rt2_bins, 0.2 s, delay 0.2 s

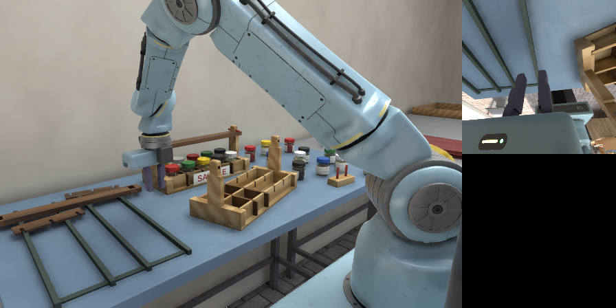R 571 119 111, -1 -1 -100, 4 -100 1, 21. Base. Camera -94 486 383, 72 -64 -26, -67 -75 0

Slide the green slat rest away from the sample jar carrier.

0 130 153 111 127 129 120 180 128 128 128
